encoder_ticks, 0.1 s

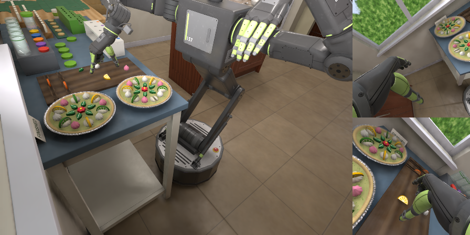R joints 101 56 -98 126 59 -80 82, 460 -205 923, 0 0 -100, 99 -15 0, 69, tips 15 -11 123, 15 102 125, 7 44 74, -10 40 66, -22 39 59. L joints 113 77 -51 128 104 -112 53, 297 307 1145, 0 0 -100, -100 0 0, 96, tips 15 12 123, 21 -106 124, 4 -106 125, -13 -107 122, -28 -104 102. Torso joints 338. Base. Camera 809 503 1339, -57 -47 -68, -69 72 8
3196,2686,934,3477,2721,1135,2977,69,15,-11,123,15,102,125,7,44,74,-10,40,66,-22,39,59,3331,2919,1471,3500,3226,773,2647,96,15,12,123,21,-106,124,4,-106,125,-13,-107,122,-28,-104,102,338,0,0,2048

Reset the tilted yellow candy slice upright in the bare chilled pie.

3202,2728,921,3476,2743,1235,2831,49,15,4,124,14,90,126,7,44,74,-10,40,66,-21,39,59,3331,2918,1471,3499,3226,772,2647,96,15,12,123,21,-106,124,4,-106,125,-13,-107,122,-28,-104,102,338,0,0,2048
